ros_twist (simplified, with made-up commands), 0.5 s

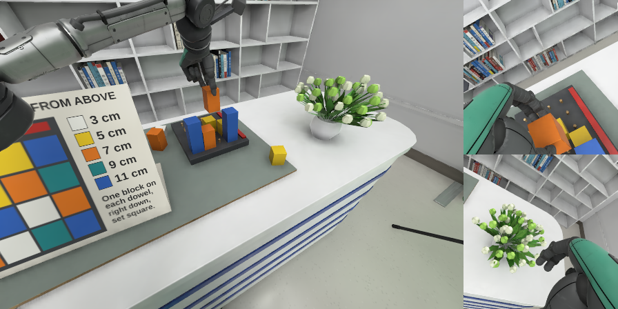R 579 -467 403, -1 1 -100, 98 20 -1, 63, tips 15 8 125, 24 86 126, 6 85 125, -10 40 66, -21 39 59. L 750 65 210, 8 -21 -98, -88 -48 3, 35, tips 14 -21 124, 23 -71 125, 6 -71 125, -10 -43 56, -22 -42 51. Base. Head 0 22. Camera 243 0 390, 75 0 -66, 0 -100 0

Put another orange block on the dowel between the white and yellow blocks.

right_twist: {linear: {x: 0.000, y: 0.000, z: 0.000}, angular: {x: 0.00, y: 0.00, z: 0.00}}
right_gripper: {position: 0.063}
right_thumb: {thumb_x: 0.000, thumb_y: 0.000, thumb_z: 0.000}
right_index: {index_x: 0.000, index_y: 0.000, index_z: 0.000}
right_middle: {middle_x: 0.000, middle_y: 0.000, middle_z: 0.000}
right_ring: {ring_x: 0.000, ring_y: 0.000, ring_z: 0.000}
right_little: {little_x: 0.000, little_y: 0.000, little_z: 0.000}
left_twist: {linear: {x: 0.003, y: -0.001, z: -0.109}, angular: {x: 0.00, y: 0.00, z: 0.00}}
left_gripper: {position: 0.020}
left_thumb: {thumb_x: -0.003, thumb_y: 0.004, thumb_z: 0.000}
left_index: {index_x: 0.000, index_y: 0.000, index_z: 0.000}
left_middle: {middle_x: 0.000, middle_y: 0.000, middle_z: 0.000}
left_ring: {ring_x: 0.000, ring_y: 0.000, ring_z: 0.000}
left_little: {little_x: 0.000, little_y: 0.000, little_z: 0.000}
cmd_vel: {linear: {x: 0.000, y: 0.000}, angular: {z: 0.000}}
head: {pan: 0.00, tilt: 0.00}
